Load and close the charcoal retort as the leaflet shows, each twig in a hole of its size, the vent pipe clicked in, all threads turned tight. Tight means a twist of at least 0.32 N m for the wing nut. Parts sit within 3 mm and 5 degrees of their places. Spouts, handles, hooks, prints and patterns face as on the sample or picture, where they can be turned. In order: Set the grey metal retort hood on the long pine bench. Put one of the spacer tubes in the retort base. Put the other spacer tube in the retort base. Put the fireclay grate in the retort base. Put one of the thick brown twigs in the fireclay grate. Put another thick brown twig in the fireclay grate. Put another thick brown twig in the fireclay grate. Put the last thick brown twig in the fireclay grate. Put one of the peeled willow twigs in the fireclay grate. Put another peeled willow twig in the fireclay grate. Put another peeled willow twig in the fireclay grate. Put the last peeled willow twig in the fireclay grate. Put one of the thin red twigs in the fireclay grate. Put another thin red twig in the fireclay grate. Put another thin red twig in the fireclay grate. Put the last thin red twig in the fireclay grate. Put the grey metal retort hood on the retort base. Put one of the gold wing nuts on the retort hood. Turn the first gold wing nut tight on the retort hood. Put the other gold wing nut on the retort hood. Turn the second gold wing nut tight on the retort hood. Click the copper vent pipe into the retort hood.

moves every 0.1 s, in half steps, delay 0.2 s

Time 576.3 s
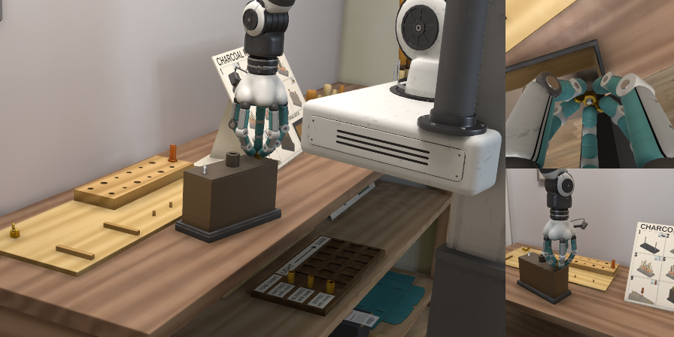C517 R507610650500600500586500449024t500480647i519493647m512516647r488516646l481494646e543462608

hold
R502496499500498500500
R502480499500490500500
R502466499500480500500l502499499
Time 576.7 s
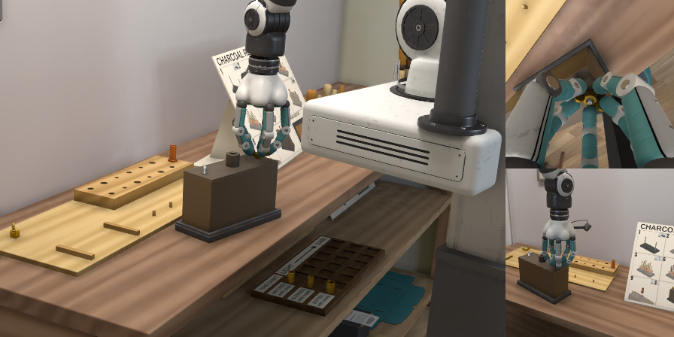C517 R507610650499600500581501441024t500480647i519493647m512516647r488516646l481494647e544462608

R502472499500472500500
R501488497500460500500m500499500l500499500
R499498498500434500500l499500501
R500500496500408500500
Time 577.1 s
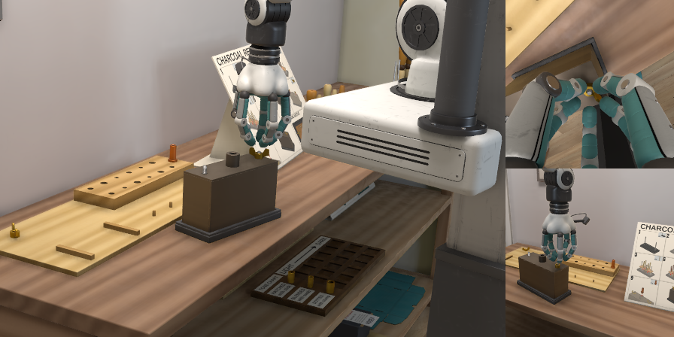C517 R507605650499600500590501456024t500480647i519493647m511517647r488516646l482493646e546460605

R502500495500398500500
R502498495500396500500
R503498496500396500500
R503498496500398500500
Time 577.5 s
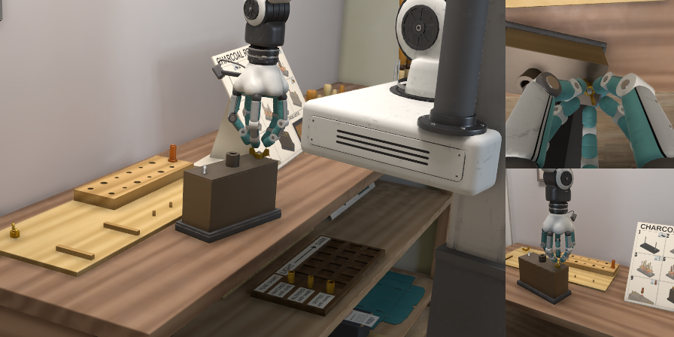C517 R507606649500600500598500522024t500480647i519493647m512516647r488516646l481493647e546459605

R504498498500398500500
R504498498500398500500
R504500498500398500500
R504500498500398500500
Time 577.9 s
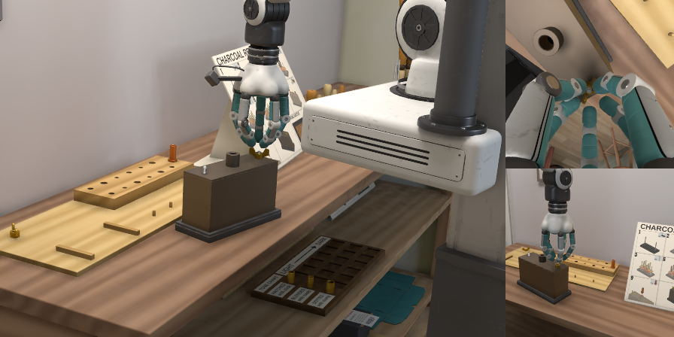C517 R507605648500600500555500584024t500480647i519493647m512516647r488516646l481493647e546459604

R504498498500398500500
R504498500500396500500
R504498500500396500500
R504498500500396500500
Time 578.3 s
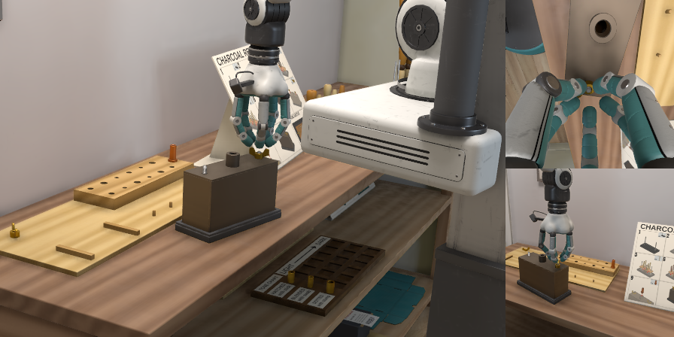C517 R507605648500600500481500598024t500480647i519493647m512516647r488516646l481493647e546459604

R502498499500394500500
R502498499500392500500
R502498499500392500500
R502498499500394500500
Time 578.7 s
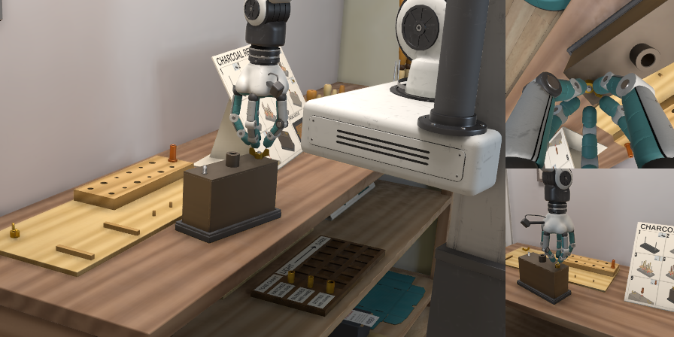C517 R507605648500600500417500555024t500480647i519493647m512516647r488516646l481493647e546459604

R501498497500394500500
R501498497500392500500
R503498496500392500500
R504500498500394500500
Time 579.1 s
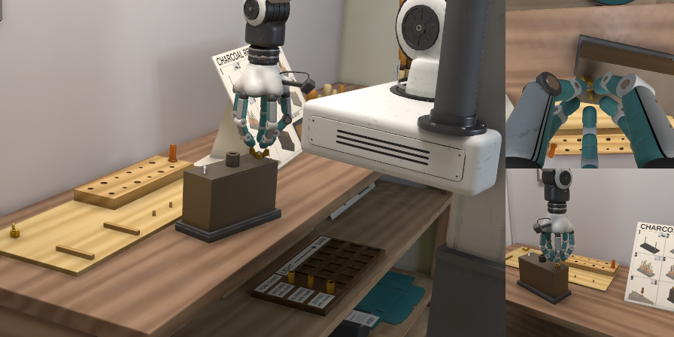C517 R507605648500600500402500478024t500480647i519493647m512516647r488516646l481493647e546459604

R504500498500396500500
R505498497500396500500
R505498496500398500500
R505498497500398500500
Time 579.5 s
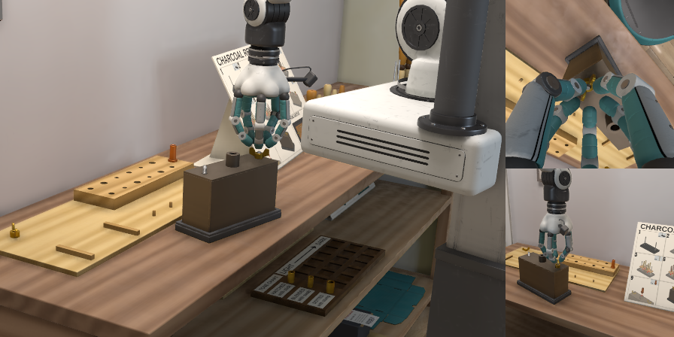C517 R507606647501600500447500415024t500480647i519493647m512516647r488516646l481493647e546459604

R506498499500398500500
R506498499501402502500
R506498499501436502500
R504498498500476500500
